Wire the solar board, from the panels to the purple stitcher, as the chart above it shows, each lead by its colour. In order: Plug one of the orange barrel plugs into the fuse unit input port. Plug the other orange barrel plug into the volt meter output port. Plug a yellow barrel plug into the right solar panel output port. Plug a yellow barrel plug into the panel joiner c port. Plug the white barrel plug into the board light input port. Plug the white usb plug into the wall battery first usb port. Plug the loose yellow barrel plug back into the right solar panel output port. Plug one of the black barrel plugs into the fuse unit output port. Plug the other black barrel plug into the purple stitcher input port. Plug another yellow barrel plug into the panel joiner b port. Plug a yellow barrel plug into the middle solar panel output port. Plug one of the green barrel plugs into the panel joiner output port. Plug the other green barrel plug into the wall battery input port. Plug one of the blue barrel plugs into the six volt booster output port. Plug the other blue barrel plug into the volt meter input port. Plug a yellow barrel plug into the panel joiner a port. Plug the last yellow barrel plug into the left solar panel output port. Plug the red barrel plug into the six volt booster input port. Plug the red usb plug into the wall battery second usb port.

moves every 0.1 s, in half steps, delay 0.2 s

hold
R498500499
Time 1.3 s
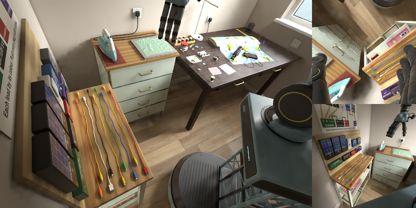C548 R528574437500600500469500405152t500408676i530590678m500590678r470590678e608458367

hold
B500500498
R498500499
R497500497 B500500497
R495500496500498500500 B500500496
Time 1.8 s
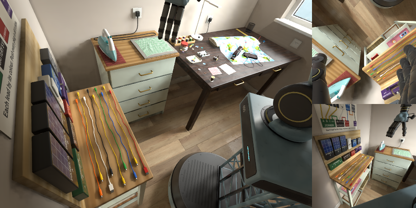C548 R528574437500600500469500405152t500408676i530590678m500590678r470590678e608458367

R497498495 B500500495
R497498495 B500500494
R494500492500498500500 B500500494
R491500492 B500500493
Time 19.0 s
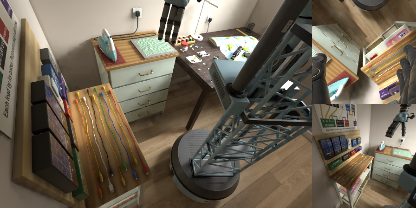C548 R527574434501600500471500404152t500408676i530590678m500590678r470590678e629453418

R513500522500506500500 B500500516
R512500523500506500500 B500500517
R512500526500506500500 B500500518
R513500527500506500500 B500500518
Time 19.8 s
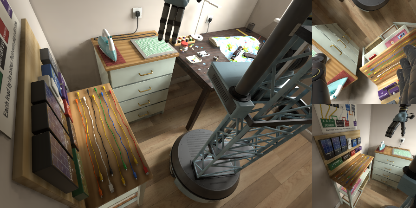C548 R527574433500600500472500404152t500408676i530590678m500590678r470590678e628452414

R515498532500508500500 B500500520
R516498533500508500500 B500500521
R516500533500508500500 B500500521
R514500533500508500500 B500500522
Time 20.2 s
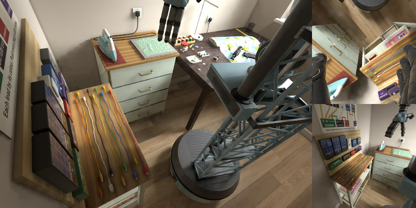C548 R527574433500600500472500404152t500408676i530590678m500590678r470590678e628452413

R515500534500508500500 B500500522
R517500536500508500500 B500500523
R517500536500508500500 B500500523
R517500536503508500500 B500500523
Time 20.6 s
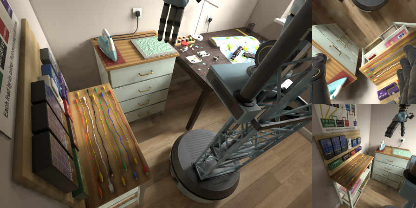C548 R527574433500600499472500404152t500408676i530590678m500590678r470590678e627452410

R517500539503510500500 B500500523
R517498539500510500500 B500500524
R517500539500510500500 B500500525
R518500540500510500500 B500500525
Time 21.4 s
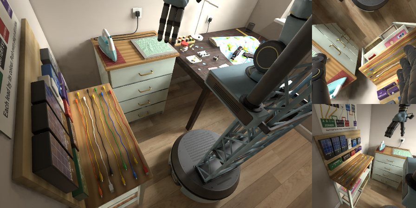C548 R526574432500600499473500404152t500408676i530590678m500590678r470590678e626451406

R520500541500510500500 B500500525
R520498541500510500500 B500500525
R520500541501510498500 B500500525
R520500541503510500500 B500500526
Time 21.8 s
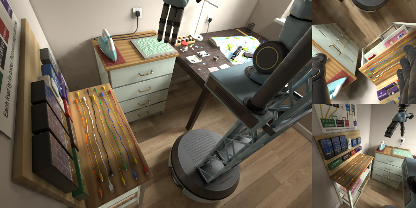C548 R526574432500600499472500404152t500408676i530590678m500590678r470590678e625451404

R517500541502510501500 B500500526
R518498540500510500500 B500500526
R519500543500510500500 B500500526
R519500543500510500500 B500500525
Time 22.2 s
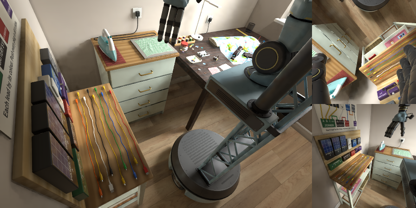C548 R526574432500600500473500404152t500408676i530590678m500590678r470590678e624451402

R519500543500510500500 B500500525
R519500543501510498500 B500500526
R519500543501510498500 B500500526
R518498540500510500500 B500500525
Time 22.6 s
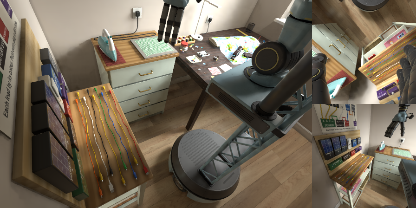C548 R526574432500600499473500404152t500408676i530590678m500590678r470590678e624451401

R520498541500510500500 B500500525
R519500543503510500500 B500500525
R517500541501510498500 B500500524
R518500540500510500500 B500500524
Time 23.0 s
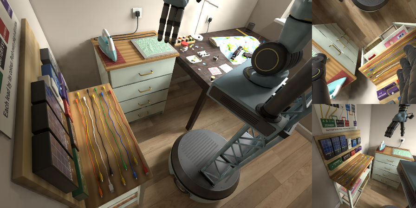C548 R526574432500600500473500404152t500408676i530590678m500590678r470590678e623451399

R520500541500510500500 B500500524
R518500540500510500500 B500500524
R517500539500510500500 B500500524
R517500539501510498500 B500500523
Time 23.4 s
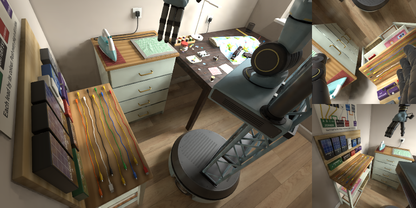C548 R527574432500600500473500404152t500408676i530590678m500590678r470590678e623451398

R520500538501508498500 B500500523
R517500539500508500500 B500500523
R517500539502510501500 B500500522
R517500539502510501500 B500500521
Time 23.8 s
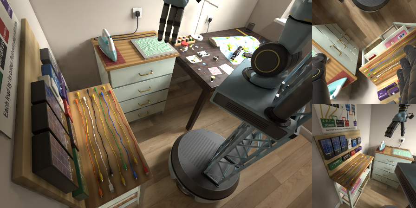C548 R527574432501600500473500404152t500408676i530590678m500590678r470590678e622451397

R517500536500508500500 B500500521
R515500534500508500500 B500500521
R515500534501508498500 B500500521
R516500533501508498500 B500500520
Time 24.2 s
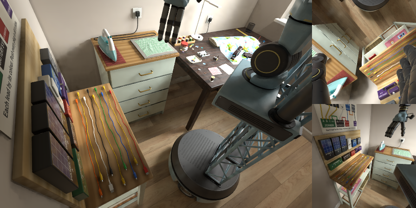C548 R527574433500600500472500404152t500408676i530590678m500590678r470590678e622451396

R514500533500508500500 B500500519
R515500534500508500500 B500500518
R515500532500508500500 B500500518
R513500530500508500500 B500500518
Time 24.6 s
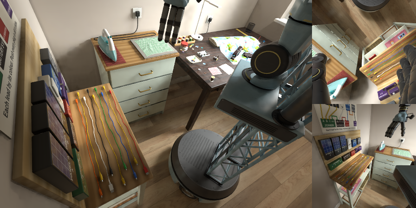C548 R527574433500600500472500404152t500408676i530590678m500590678r470590678e622451395

R512498529501508498500 B500500518
R512498529501508498500 B500500517
R515500529500508500500 B500500516
R515500529500506500500 B500500515
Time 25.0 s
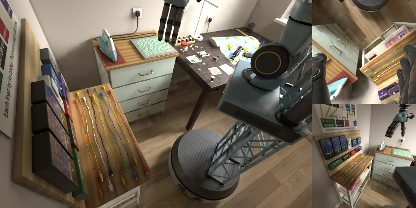C548 R527574434501600500472500404152t500408676i530590678m500590678r470590678e621451395

R512500526502506501500 B500500514
R510500525502506501500 B500500514
R512500523500506500500 B500500513
R512500523500506500500 B500500512
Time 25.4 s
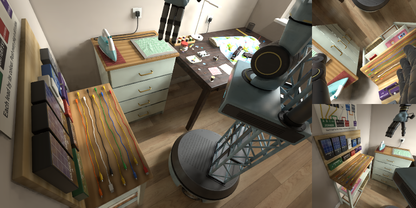C548 R527574434500600500471500404152t500408676i530590678m500590678r470590678e621451394

R510500522500506500500 B500500512
R509500521 B500500512
R507500519501504498500 B500500511
R508500518501504498500 B500500509
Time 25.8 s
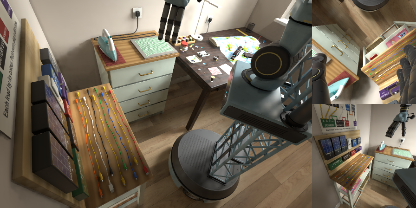C548 R528574435500600500471500404152t500408676i530590678m500590678r470590678e621451393

R508500518500504500500 B500500509
R508500518500504500500 B500500508
R507500514500504500500 B500500507
R507500514500504500500 B500500507
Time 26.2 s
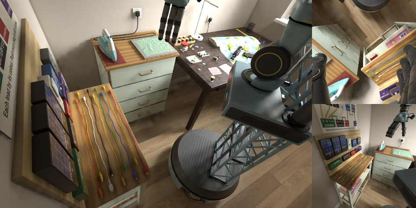C548 R528574435500600500471500404152t500408676i530590678m500590678r470590678e621451393

R506498511 B500500506
R505498510500502500500 B500500505
R504500511500504500500 B500500504
R505500510 B500500504
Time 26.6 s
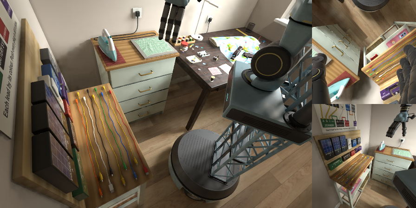C548 R528574436500600500470500405152t500408676i530590678m500590678r470590678e621451393

R505500507 B500500503
R503500505
R500500506500502500500 B500500501
R500500506
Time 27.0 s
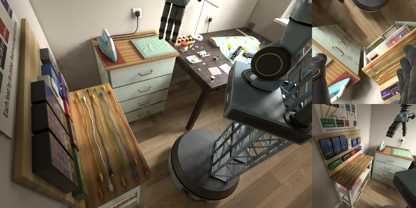C548 R528574436500600500470500405152t500408676i530590678m500590678r470590678e621451393

hold
R503500503
R502500501
hold
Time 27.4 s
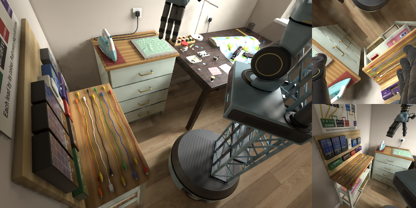C548 R528574437500600500469500405152t500408676i530590678m500590678r470590678e621451393

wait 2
Ri500503499r500503499
Ri500513494r500513494
Ri500520490r500520490
Ri500528483r500528483
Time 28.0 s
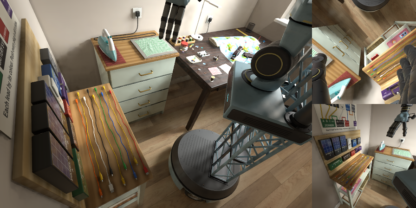C548 R529574437500600500469500405152t500408676i530592678m500590678r470592678e621451393

Ri500522485r500522485
Ri500512491r500512491
Ri500506495r500506495
Ri500503497r500503497
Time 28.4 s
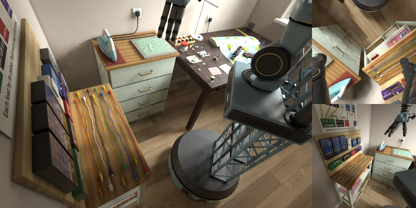C548 R529574437500600500469500405152t500407676i530621660m500590678r470621660e621451393

hold
R500504500i500502498r500502498
R500514500i500504496r500504496e500514500
R500528500e501530498
R500540500e500540500
